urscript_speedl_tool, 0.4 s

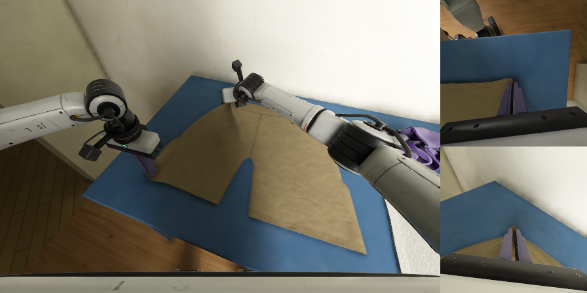R 41 451 623, -20 68 71, 96 0 27, 8. L -213 454 266, 0 100 0, -96 0 28, 4. Base. Head 0 52. Camera 471, 0 78 62, 100 0 0

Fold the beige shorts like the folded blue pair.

speedl(in_tool([0.025, 0.046, -0.065, 0.01, 0.00, 0.00]), a=5) # right
rq_move(250) # right
speedl(in_tool([0.005, -0.093, -0.106, 0.05, 0.00, -0.01]), a=5) # left
rq_move(247) # left
set_base([0.000, 0.000, 0.000])
set_head([0.00, 0.00])
